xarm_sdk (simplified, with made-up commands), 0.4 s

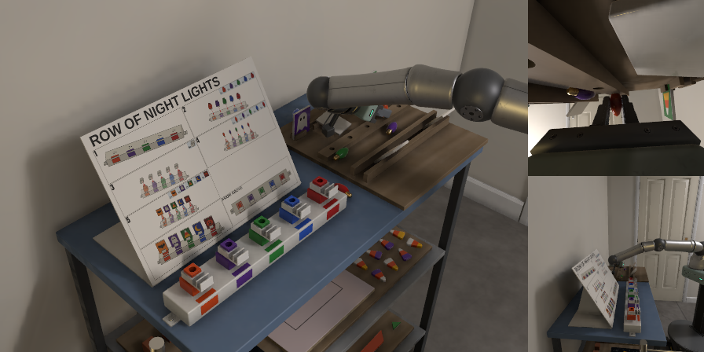R 614 -333 904, -55 -68 -49, 78 -63 0, 21. Base. Camera 493 1015 1703, 24 -76 -61, -95 -30 0
arm.set_servo_cartesian([613.9, -333.4, 903.7, -179.6, 60.4, 51.6])
arm.set_gripper_position(159)
base.move(0.0, 0.0, 0.0)

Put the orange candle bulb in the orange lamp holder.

arm.set_servo_cartesian([619.1, -317.8, 930.2, -186.6, 55.9, 41.8])
arm.set_gripper_position(131)
base.move(-0.2, 0.1, 0.0)
